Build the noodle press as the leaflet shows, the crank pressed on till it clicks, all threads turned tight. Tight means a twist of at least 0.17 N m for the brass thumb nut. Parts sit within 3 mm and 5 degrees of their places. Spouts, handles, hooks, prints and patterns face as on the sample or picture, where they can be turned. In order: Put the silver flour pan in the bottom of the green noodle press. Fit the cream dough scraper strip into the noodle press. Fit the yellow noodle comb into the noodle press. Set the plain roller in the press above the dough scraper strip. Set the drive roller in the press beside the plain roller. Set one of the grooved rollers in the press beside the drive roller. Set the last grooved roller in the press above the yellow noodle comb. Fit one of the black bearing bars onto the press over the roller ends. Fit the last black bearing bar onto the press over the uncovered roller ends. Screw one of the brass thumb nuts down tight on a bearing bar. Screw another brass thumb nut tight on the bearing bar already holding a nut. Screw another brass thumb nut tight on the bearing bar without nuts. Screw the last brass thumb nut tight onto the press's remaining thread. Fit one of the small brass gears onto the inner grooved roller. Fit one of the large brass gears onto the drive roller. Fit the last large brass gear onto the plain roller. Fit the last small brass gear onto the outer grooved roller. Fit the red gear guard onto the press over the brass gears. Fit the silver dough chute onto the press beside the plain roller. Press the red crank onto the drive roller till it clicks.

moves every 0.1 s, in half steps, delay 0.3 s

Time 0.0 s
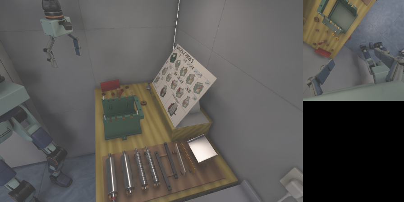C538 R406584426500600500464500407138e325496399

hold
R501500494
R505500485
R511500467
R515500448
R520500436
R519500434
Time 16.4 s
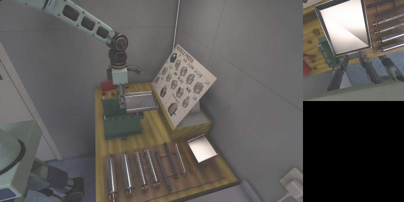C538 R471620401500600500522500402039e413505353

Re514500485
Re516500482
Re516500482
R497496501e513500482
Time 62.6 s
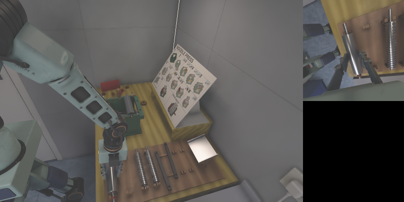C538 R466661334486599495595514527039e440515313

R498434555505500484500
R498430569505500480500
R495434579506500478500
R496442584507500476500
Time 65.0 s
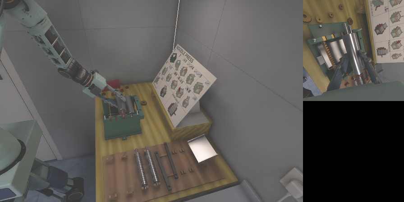C538 R464632415565574518571433520039e414507356

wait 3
R499500497
R499502497
R501504498
R500506500
R498506499
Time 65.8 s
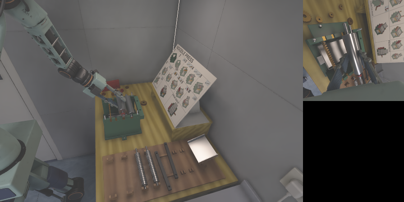C538 R464633415565574518571433520039e415507357

R498504499
hold
hold
hold
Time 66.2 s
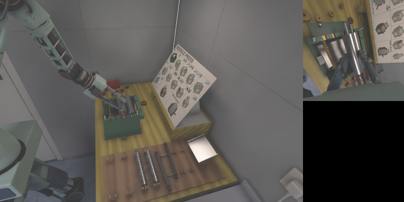C538 R464634415565574518571433520039e416508358

R500502500
R500508500
R498514499498500499500
R498518499
R498516499
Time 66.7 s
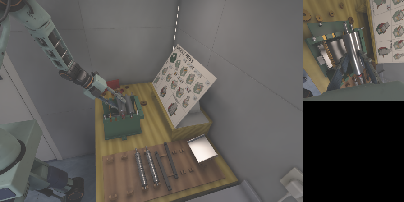C538 R464635415565574518571433520039e417509359

R500512500
hold
hold
R499498497
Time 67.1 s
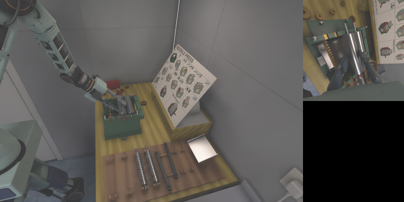C538 R464639415565574518571432521039e419511361

hold
hold
R500500500500500500510
R500500500500500500506
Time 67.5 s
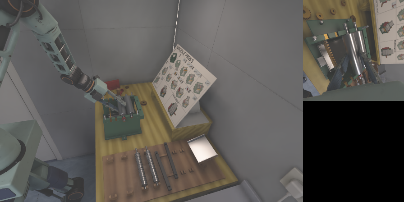C538 R464640415565574518571432520039e419511361

hold
hold
hold
hold
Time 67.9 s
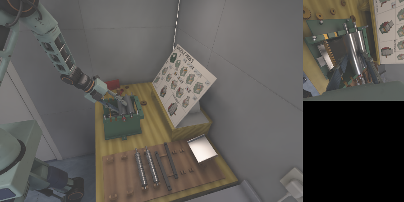C538 R464640415565574518571432520045e419511361

R492492498
R484482495
R482470491
R488464486498500503500
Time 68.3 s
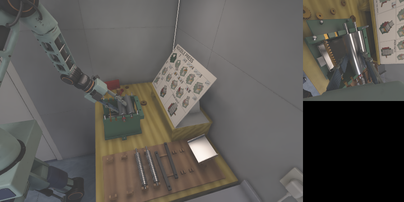C538 R464639415565574518571433520045e419511361

R501460471497500510500
R520462456495500516500
R536468433494500522500
R542476418493500524491
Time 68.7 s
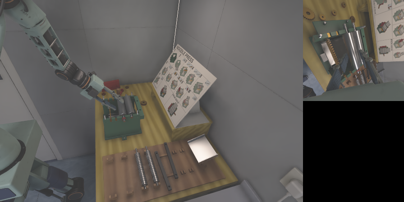C538 R462632411563576517573435521045e412505353

R546482411492500525500
R545490413493500524500
R539496428495500520500
R533500438494498517500
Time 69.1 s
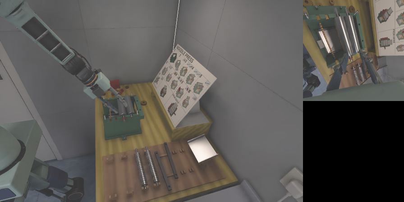C538 R470626394548587512583450524036e406499339

R534504432493498519500
R540508422492500521500
R543518416491500523500
R543528414493500524500
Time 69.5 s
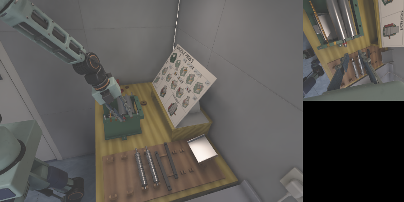C538 R478626379535593509590464526036e409498330

R544542415493500524500
R542552418492500521500
R537564427493500519500
R533570434494500517500
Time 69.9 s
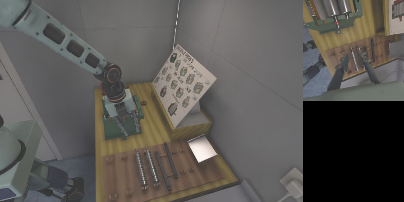C538 R487632361517598504595482527036e423504321

R528568447494500513500
R522558460497500510500
R514542473497500505500
R508528484498500503500
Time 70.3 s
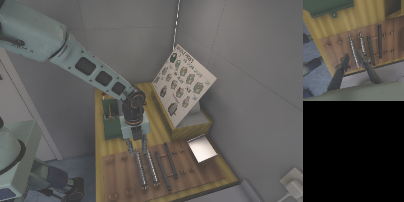C538 R494647346503600500596497527036e439515314

R503514495
R501504498
hold
hold
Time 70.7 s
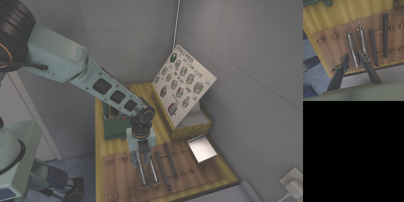C538 R496654342499600499596501528036e445520313

hold
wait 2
R500510500
R498522499e512512496
R498530499e515516498
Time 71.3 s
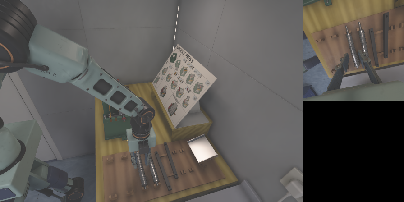C538 R496653342500600499596501528036e445520313

R500532500e517516503
R500530500e514514504
R500522500e510512503
R498512499e506506501
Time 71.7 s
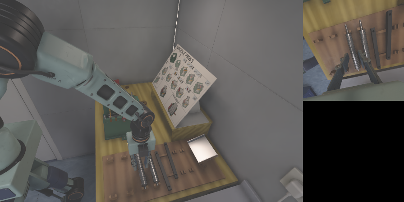C538 R496659342500600499596501527036e448523313

Re502500501
hold
hold
R502500501500500500476
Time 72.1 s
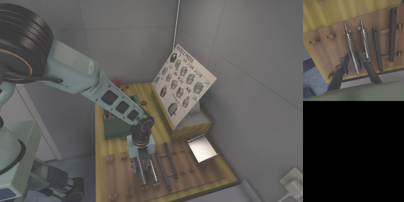C538 R496662342500600499596501527036e450525313

hold
hold
hold
hold
hold
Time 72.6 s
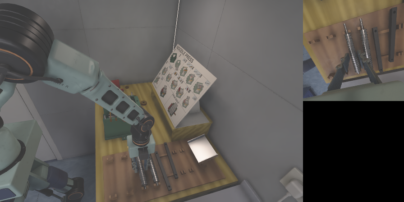C538 R496662342500600499596501527024e450525313

hold
hold
R500486500
R499472502
R497458505499500497500
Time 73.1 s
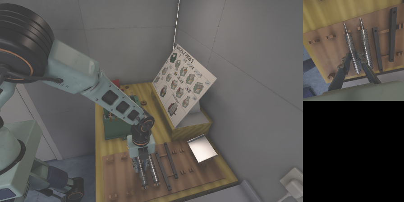C538 R496662342500600499596501527024e450525313

R493450508500500496500
R490446517501500494500
R485446526501500494500
R478440536503500490500
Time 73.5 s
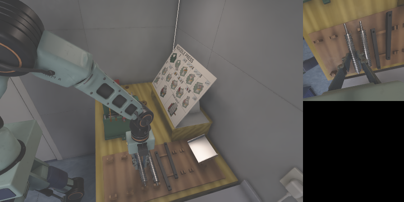C538 R495655343502600499596499527024e445519313

R470432550506500487500
R461428561505500484500
R458432570504498481500
R455444578506500478500
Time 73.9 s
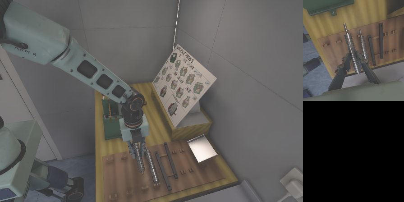C538 R491642351510600501596490527024e433509317

R450456582507500476500
R447470587507500476500
R446482589507500476500
R448494586507500476500
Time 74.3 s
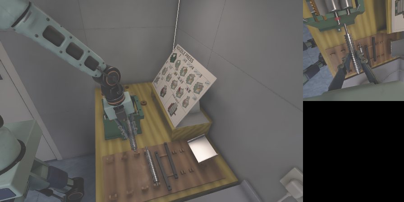C538 R481629367526596505593473527024e414500326

R450500579508498479500
R452504576508500479500e490502536
R453506579508500479500e504508540
R453506582509500477500
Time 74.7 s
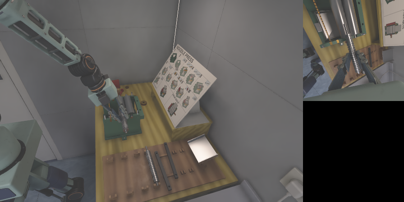C538 R472627384542590509587457526024e405498333

R450506582509500477500
R456508574508500479500
R468512558507500485500
R478516536505500491500
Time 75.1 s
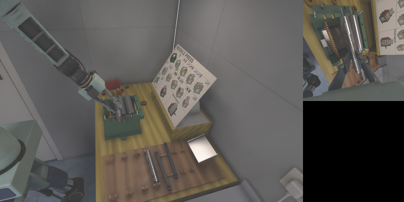C538 R460629403558580515576440523024e406500346

R487522518503498495500
R495520509
hold
hold
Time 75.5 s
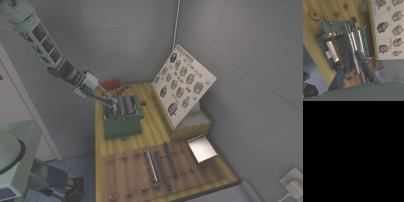C538 R455632413565574518571433521024e410505356

hold
hold
hold
R498498499501500498500
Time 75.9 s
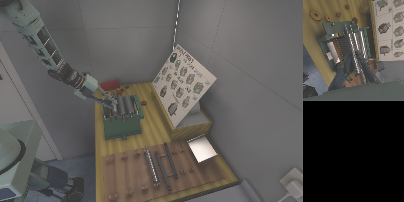C538 R455634413565574518571433521024e411506357

hold
hold
hold
R500502500498502499500
R500506500
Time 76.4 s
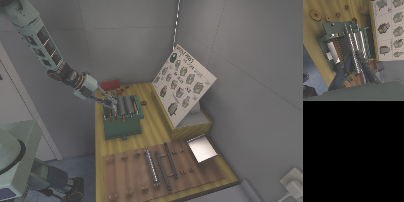C538 R455634413565573519570432521024e411506357

R500508500
R500506500
R501504498
R501504498
hold
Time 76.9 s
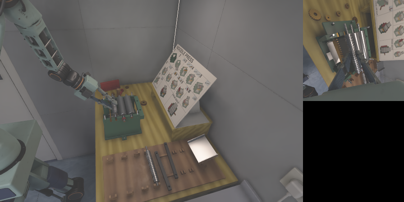C538 R455635413566573518570432521024e412507359

hold
hold
R499504502
R499508502503500499500
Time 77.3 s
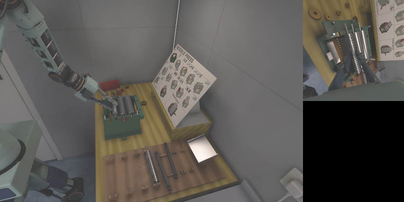C538 R455636413566573518570432521024e413507360

R499510502
R498510499
R498506499
hold
hold
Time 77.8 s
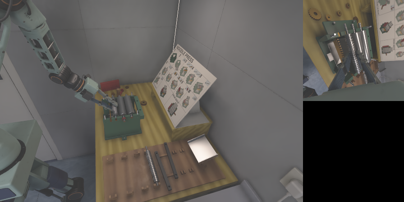C538 R455638413566573518570432520024e414509362

R500500500500500500510
R500500500500500500506
hold
hold
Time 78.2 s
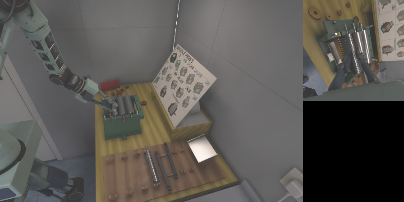C538 R455639413566573518570432520024e415509362

hold
hold
R492490498
R485480493499500502506
R485468486499500506500
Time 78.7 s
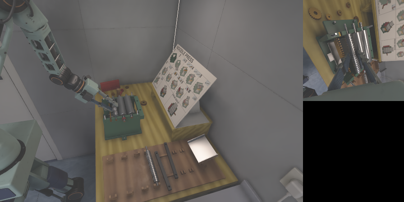C538 R455639413566573518570432520030e415509362

R496460476496502511500
R515458463492502521500
R536460452491500530500
R552472440493500531500
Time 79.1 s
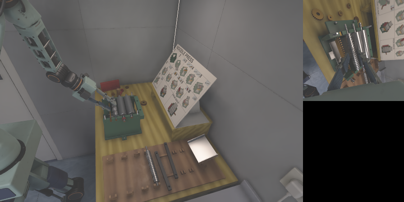C538 R453635412564574518572433520036e411506358

R559486433492498528500
R564504429493498524500
R564518424495500520500
R565532423494500517500
